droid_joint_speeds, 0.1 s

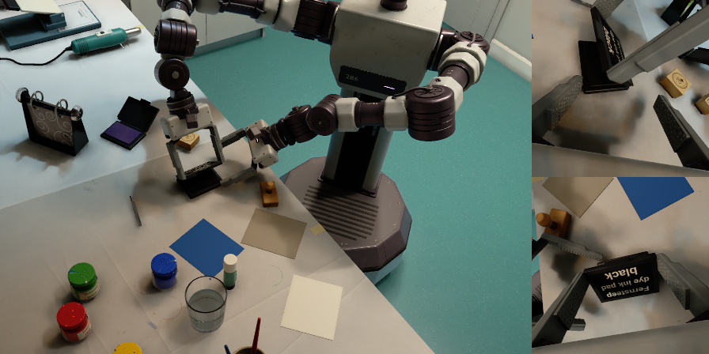R joints 121 62 -117 97 -58 24 -104, 558 -316 825, 30 44 -85, 83 -56 0, 97. L joints 101 -5 -111 98 -21 -27 -49, 497 -286 788, 38 -75 -55, -84 -53 14, 104. Torso joints 489. Camera 1373 65 1755, -66 -18 -73, -33 94 7

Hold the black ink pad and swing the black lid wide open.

[0.00, 0.00, 0.00, 0.00, 0.00, 0.00, 0.00, 0.15, 0.06, 0.01, 0.05, 0.02, -0.06, 0.03, 0.05, 0.00, 0.000]
